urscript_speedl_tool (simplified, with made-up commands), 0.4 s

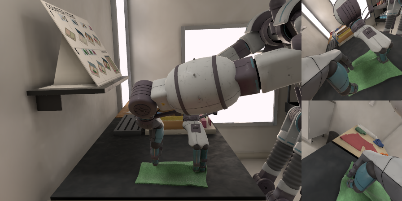R 162 405 814, 0 100 -1, -7 -1 -100, 1, tips 22 36 153, 31 57 153, 7 57 153. L 6 339 785, -1 100 0, -8 0 -100, 51, tips 21 -22 153, 30 -94 154, 6 -94 155. Base. Camera 434, -1 18 98, 100 4 0

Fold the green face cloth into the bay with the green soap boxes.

right: speedl(in_tool([0.035, 0.000, 0.000, 0.00, 0.00, 0.00]), a=5)
right: rq_move(255)
right: set_thumb([0.000, 0.000, 0.000])
right: set_index([0.000, 0.000, 0.000])
right: set_middle([0.000, 0.000, 0.000])
left: speedl(in_tool([-0.003, -0.057, 0.011, 0.00, 0.00, 0.00]), a=5)
left: rq_move(145)
left: set_thumb([0.000, 0.000, 0.000])
left: set_index([0.000, 0.000, 0.000])
left: set_middle([0.000, 0.000, 0.000])
set_base([0.000, 0.000, 0.000])
